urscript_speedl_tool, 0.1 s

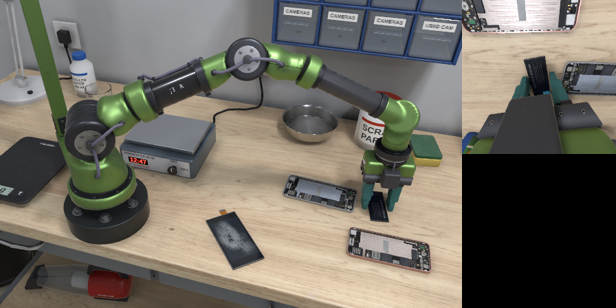R 322 644 682, 0 100 0, -99 0 12, 43. Camera 656, 0 60 80, 100 -1 0

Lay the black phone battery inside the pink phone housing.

speedl(in_tool([0.000, 0.000, 0.000, 0.00, 0.00, 0.00]), a=5)
rq_move(149)
